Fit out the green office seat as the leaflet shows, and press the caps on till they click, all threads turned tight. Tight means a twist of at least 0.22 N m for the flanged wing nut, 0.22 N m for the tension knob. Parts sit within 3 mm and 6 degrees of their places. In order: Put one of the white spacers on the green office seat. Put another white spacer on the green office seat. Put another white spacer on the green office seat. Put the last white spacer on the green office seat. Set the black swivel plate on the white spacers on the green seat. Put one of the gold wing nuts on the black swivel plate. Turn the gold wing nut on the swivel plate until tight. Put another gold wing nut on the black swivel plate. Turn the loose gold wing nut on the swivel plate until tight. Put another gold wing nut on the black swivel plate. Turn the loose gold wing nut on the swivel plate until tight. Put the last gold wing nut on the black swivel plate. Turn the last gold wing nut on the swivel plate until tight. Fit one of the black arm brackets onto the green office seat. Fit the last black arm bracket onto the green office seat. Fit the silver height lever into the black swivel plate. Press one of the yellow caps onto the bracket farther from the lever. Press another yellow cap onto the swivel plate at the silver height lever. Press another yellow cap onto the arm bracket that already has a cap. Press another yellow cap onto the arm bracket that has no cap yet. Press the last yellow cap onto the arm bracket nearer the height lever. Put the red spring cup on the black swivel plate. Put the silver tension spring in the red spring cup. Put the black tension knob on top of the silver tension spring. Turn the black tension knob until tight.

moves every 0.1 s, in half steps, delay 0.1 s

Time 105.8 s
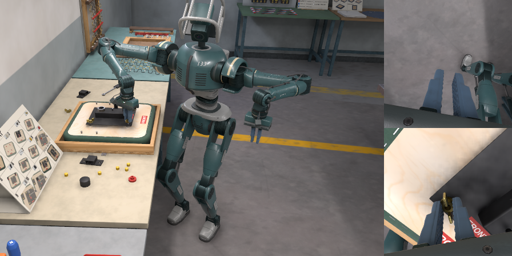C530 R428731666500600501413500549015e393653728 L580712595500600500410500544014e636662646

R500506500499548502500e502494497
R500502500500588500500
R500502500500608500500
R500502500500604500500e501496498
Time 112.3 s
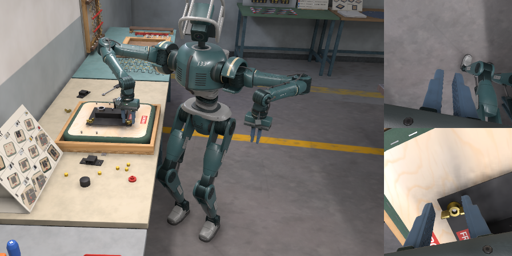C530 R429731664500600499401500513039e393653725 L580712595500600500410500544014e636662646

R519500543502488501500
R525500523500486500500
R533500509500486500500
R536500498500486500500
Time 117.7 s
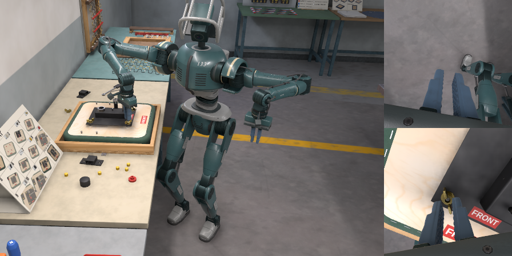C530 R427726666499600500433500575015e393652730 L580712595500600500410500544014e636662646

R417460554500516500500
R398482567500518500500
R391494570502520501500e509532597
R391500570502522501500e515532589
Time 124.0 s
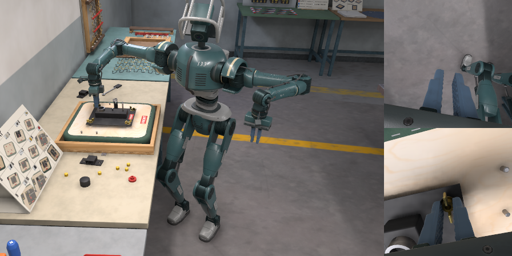C530 R379731703500600500499500600015e400669776 L580712595500600500410500544014e636662646

R501508498500546500500
R501506498500588500500
R501506498500608500500
R501506498500606500500
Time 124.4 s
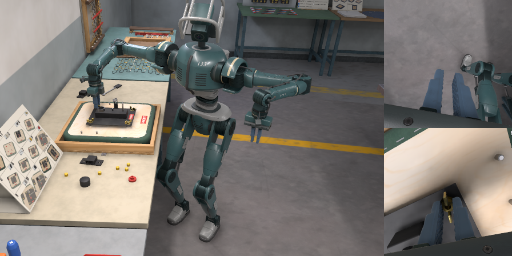C530 R379732703499600500541500591015e400669775 L580712595500600500410500544014e636662646

R501506498498568499500
R501506498498526499500
hold
hold
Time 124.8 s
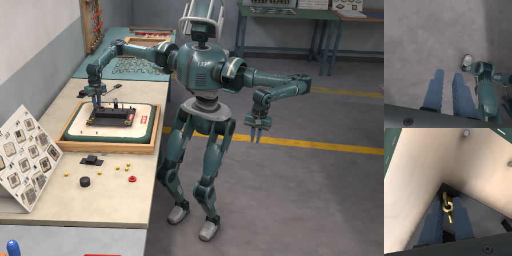C530 R379732703500600500574500568015e400669776 L580712595500600500410500544014e636662646

R500500500
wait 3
R498500499500500500524
hold
hold
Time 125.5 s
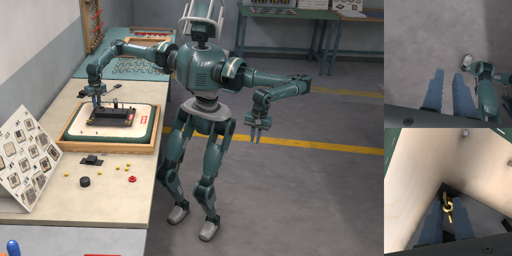C530 R379732703500600500574500568022e400669775 L580712595500600500410500544014e636662646

hold
hold
hold
hold
R497498510
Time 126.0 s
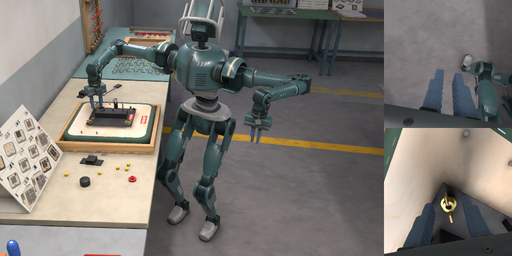C530 R379732703500600500574500568039e400669776 L580712595500600500410500544014e636662646

R493494524
R493494534500496500500
R496498534500490500500
R507500532500486500500
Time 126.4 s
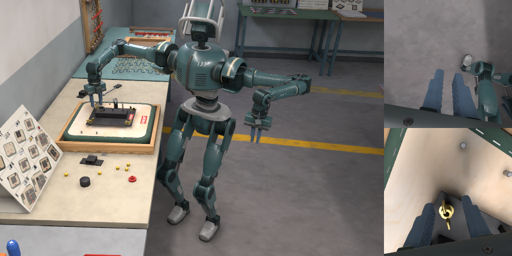C530 R378731709500600500572500569039e403669780 L580712595500600500410500544014e636662646

R516500529500486500500
R524500522500486500500
R531500512500486500500
R537500492500486500500
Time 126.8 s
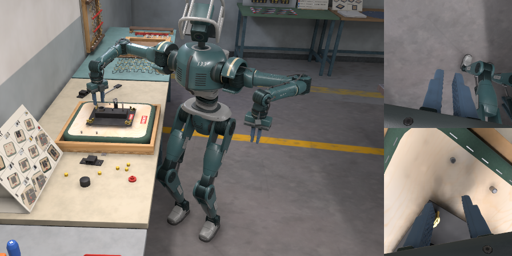C530 R380731713499600500566501575039e406670785 L580712595500600500410500544014e636662646

R543500474501486498500
R533500467501486498500
R516500467500486500500
R496500468500486500500
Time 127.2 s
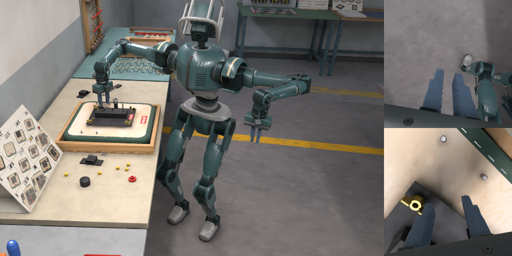C530 R388731710500600500557500582039e405670783 L580712595500600500410500544014e636662646

R483500468500486500500
R476500475500486500500
R469500485500486500500
R456500503497486500500
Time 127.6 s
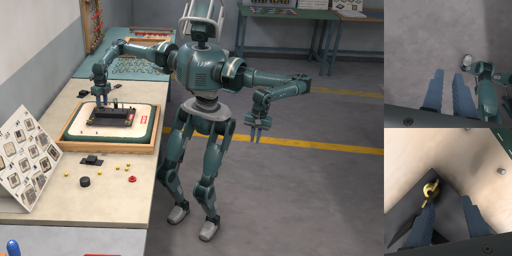C530 R386731704500600501549500587038e401669777 L580712595500600500410500544014e636662646

R447500519499486502500
R455500529500486500500
R472500532500486500500
R491500533500486500500
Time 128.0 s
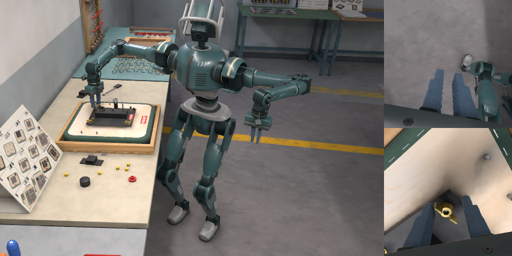C530 R376731707500600500539500592039e401669778 L580712595500600500410500544014e636662646

R504500535500486500500
R515500530502486501500
R523500523502488501500
R536500508500486500500e514506515
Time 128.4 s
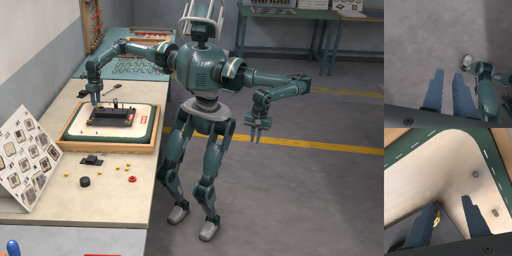C530 R376731713500600500529501596039e405669783 L580712595500600500410500544014e636662646

R548500495500486500500e509506511
R544500483500486500500e500504497
R529500476501486498500
R509500470501486498500
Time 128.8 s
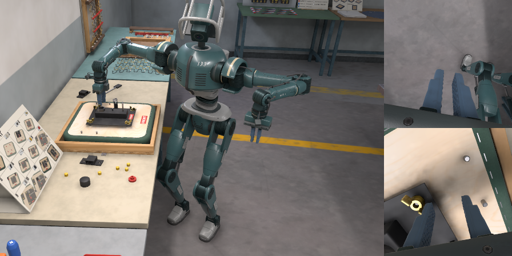C530 R385731712499600500518500598039e406670784 L580712595500600500410500544014e636662646

R498500464498486499500
R487500466498486499500
R477500474500486500500
R462500485500486500500
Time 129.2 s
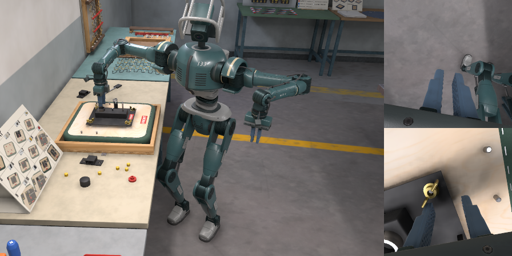C530 R384731706500600500508500600039e402669778 L580712595500600500410500544014e636662646

R446500496500486500500
R448500507499486502500
R461500517499486502500
R477500528499486502500
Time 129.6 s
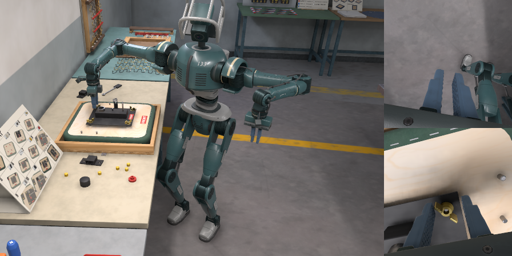C530 R376731705500600500498500600039e400669776 L580712595500600500410500544014e636662646

R489500536500486500500
R500500534500488500500
R511500530500488500500
R531500522500486500500
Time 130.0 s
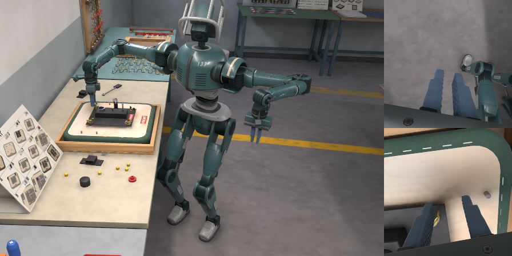C530 R373731711500600499488501599039e403669781 L580712595500600500410500544014e636662646

R547500514502486501500
R545500503502486501500
R536500491501486498500
R522500476500484497500
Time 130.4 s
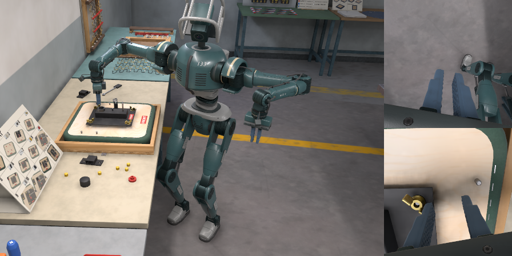C530 R380731714499600500478500598039e406670785 L580712595500600500410500544014e636662646

R513500468500484497500
R503500465500486500500
R490500466500486500500
R469500468500486500500
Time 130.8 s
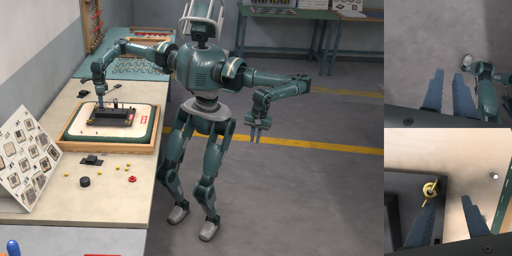C530 R383731709500600500468500595038e403669781 L580712595500600500410500544014e636662646

R451500472500486500500
R449500486497486500500
R458500500497488500500
R471500516500488500500
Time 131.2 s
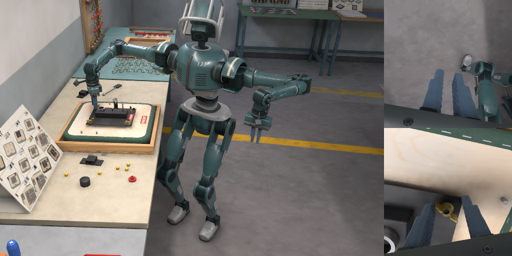C530 R375731703500600500457500590039e400669775 L580712595500600500410500544014e636662646

R476500527502486501500
R485500531500486503500
R498500533500486500500
R520500534500486500500
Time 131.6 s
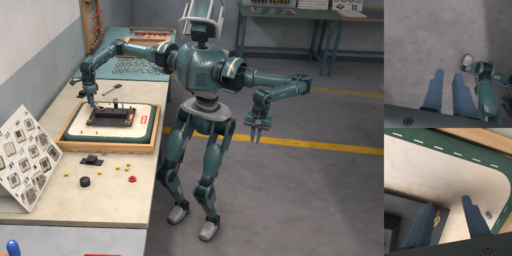C530 R370731708500600500448500586039e401669777 L580712595500600500410500544014e636662646

R537500531500486500500
R541500522500486500500e521508530
R535500506500486500500e512508514
R529500486500486500500e500502497
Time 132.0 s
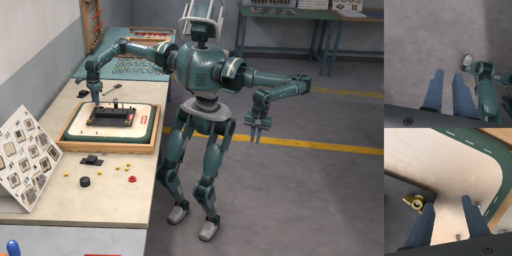C530 R376731714500600499440500580039e405669784 L580712595500600500410500544014e636663646

R523500475501486498500e492496484
R515500469501486498500e485498477
R506500465498486499500
R486500461498486499500
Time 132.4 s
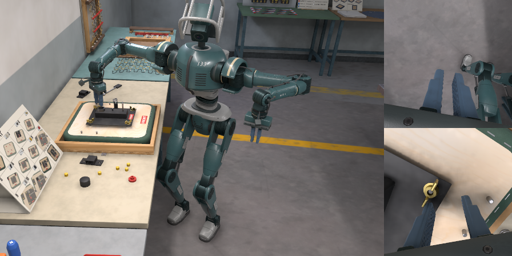C530 R381731709500600500431500573038e403669780 L580712595500600500410500544014e636663646

R467498457500486500500
R458498470500490500500
R461500489
R497500505
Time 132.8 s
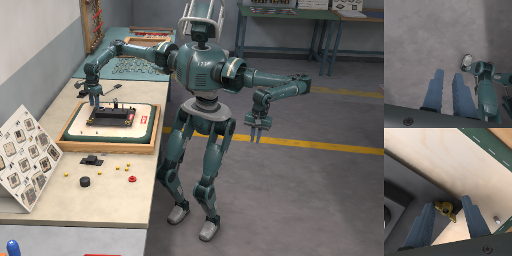C530 R375731702500600500425500567039e399669774 L580712595500600500410500544014e636662646

R537500509
R541500507
hold
hold
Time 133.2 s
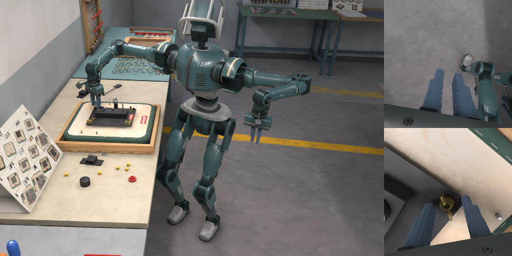C530 R379731703500600499425500566039e400669776 L580712595500600500410500544014e636662646

R500502500
R502500501500500500461
hold
R500500500
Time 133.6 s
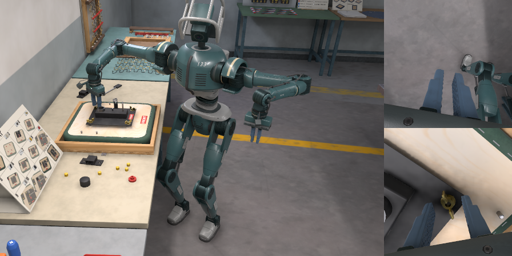C530 R379731704500600500425500566034e400669776 L580712595500600500410500544014e636662646

hold
hold
hold
hold
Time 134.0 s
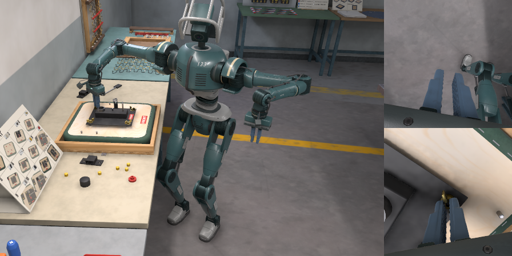C530 R379731704500600500425500567004e400669776 L580712595500600500410500544014e636662646

hold
R500500500500502500500
R500500500500532500500
R500500500500572500500
R500500500500596500500
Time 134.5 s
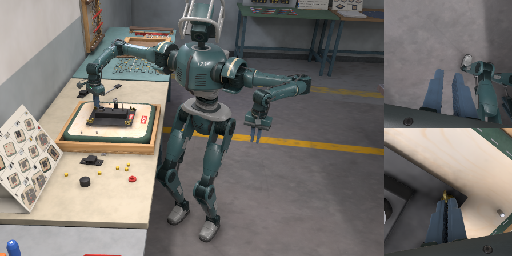C530 R379731704500600500432500573003e400669776 L580712595500600500410500544014e636663646

R501500498500598500500
R501500498500584500500
R501500498500566500500
R500500500500556500500
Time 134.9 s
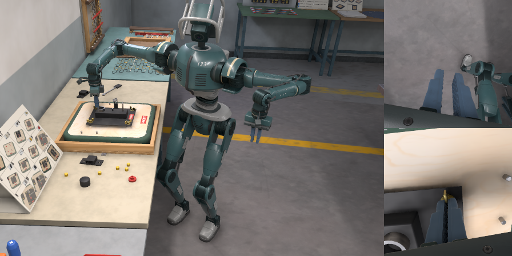C530 R379731703500600500493500600003e400669776 L580712595500600500410500544014e636662646

R500500500500554500500
R500500500500536500500
R501500498500516500500
hold
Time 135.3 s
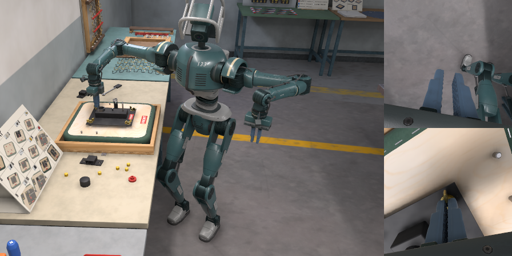C530 R379731703500600500527500596003e400669776 L580712595500600500410500544014e636662646

hold
R500500500500502500511
hold
hold
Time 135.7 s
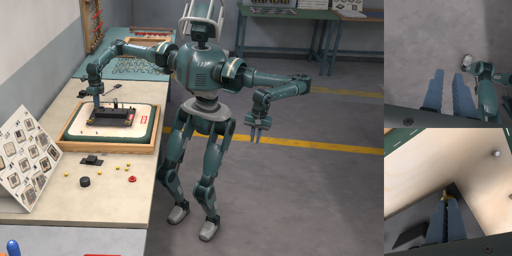C530 R379731703500600500529500596006e400669776 L580712595500600500410500544014e636662646

R500500500
R500498500
R500486500
R499470502500498500540
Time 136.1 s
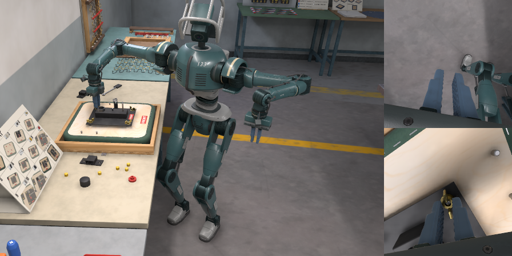C530 R379731703500600500530500595014e400669776 L580712595500600500410500544014e636663646

R487464525498490499540
R471468558500480500540
R456480586500470500500
R449490603500460500500
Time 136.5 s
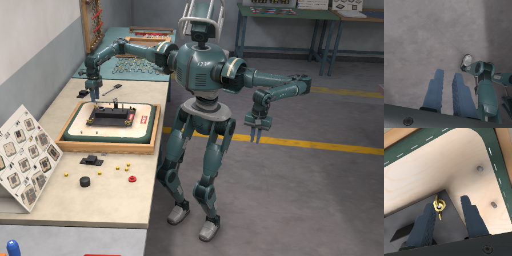C530 R375724711500600499520501598041e403669780 L580712595500600500410500544014e636662646

R444498613500452500500
R443500614500446500500e544508546
R443500614502440501500e537508538
R444500613502438501500e529506528
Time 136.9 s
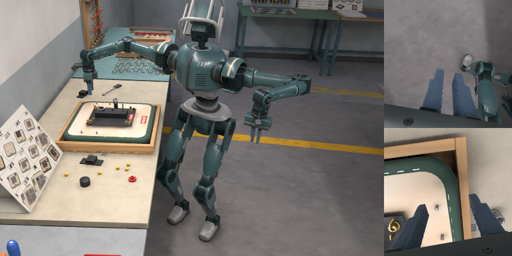C530 R363723735500600499483501599058e412669792 L580712595500600500410500544014e636663646

R443500614502436501500e522502521
R443500611500436500500e513500512
R443500611500436500500e508502506
R443502614502438501500
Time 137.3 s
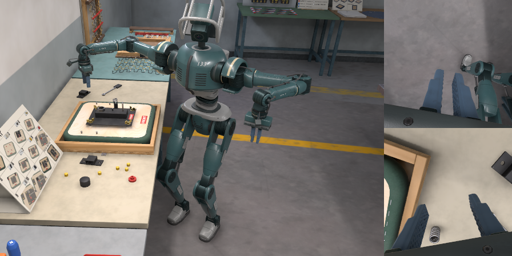C530 R349723763501600499436501577058e417670796 L580712595500600500410500544014e636662646

R444514613502440501500
R445528605502444501500
R453560587500448503500
R466590564499454502500
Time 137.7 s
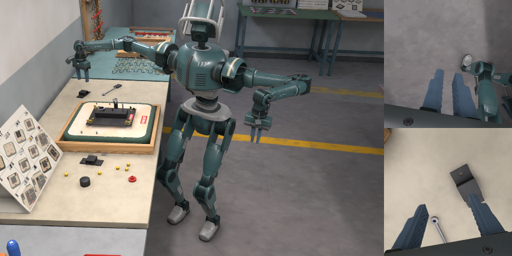C530 R338730785501600499411501545058e413670793 L580712595500600500410500544014e636662646

R478596541502466501500
R485586524502478501500
R492554511500488503500
R495520504
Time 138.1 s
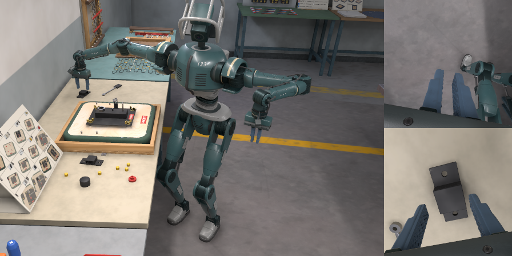C530 R335747791500600499404501528058e407671786 L580712595500600500410500544014e636662646

hold
hold
hold
hold
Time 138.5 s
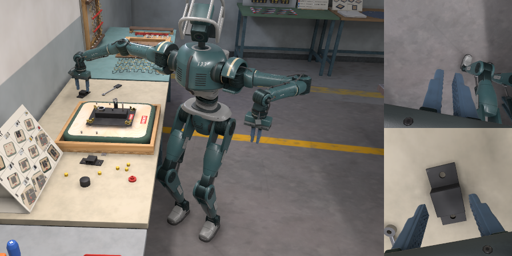C530 R334748791500600499404500528058e407671786 L580712595500600500410500544014e636662646

R502518501501500498500
R502536501
R498538499
R499528502
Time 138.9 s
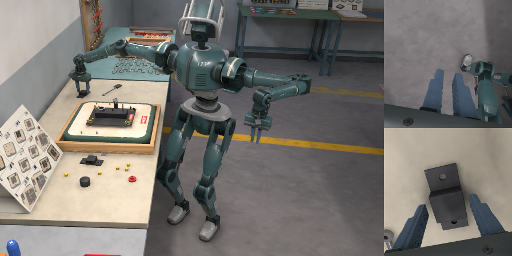C530 R335753792500600499404501528058e405671783 L580712595500600500410500544014e636662646

R499516502
hold
R500500500
R500498500500500500476
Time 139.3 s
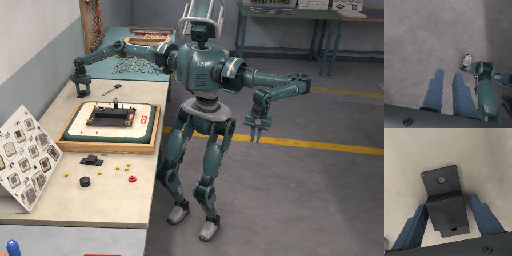C530 R335756792500600499404500528058e403672781 L580712595500600500410500544014e636662646

hold
hold
hold
hold
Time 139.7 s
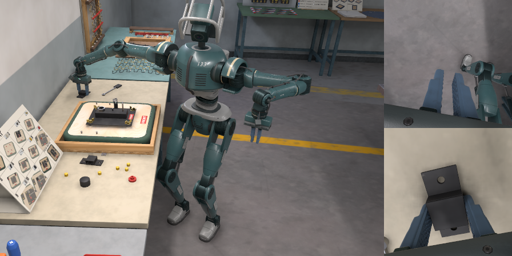C530 R335755792500600499404500528044e403672781 L580712595500600500410500544014e636662646

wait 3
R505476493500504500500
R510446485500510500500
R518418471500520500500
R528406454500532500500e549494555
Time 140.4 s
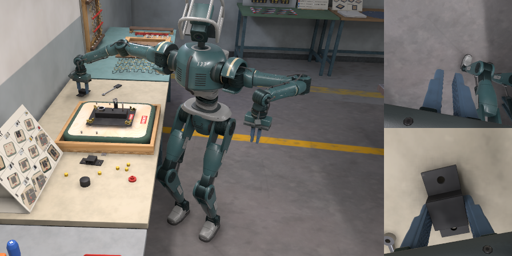C530 R335750790500600499405501531043e407671786 L580712595500600500410500544014e636662646

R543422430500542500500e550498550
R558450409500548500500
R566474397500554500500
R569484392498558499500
